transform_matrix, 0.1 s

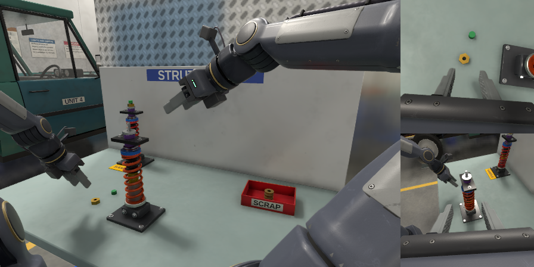R 402 24 371, 26 81 -53, 95 -31 0, 52. L 435 391 101, 47 -9 -88, -7 -100 7, 44. Base. Camera -92 -199 455, 91 32 -27, 33 -95 -1
right matrix: 0.163 0.951 0.263 0.402 0.501 -0.309 0.809 0.024 0.850 0.000 -0.527 0.371; gripper: 0.052
left matrix: 0.881 -0.068 0.469 0.435 -0.029 -0.996 -0.090 0.391 0.473 0.066 -0.879 0.101; gripper: 0.044
base: 0.000 0.000 0.000

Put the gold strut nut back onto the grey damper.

right matrix: 0.163 0.951 0.262 0.402 0.501 -0.309 0.809 0.024 0.850 -0.001 -0.527 0.371
left matrix: 0.912 0.080 0.402 0.439 0.096 -0.995 -0.021 0.414 0.398 0.058 -0.915 0.096
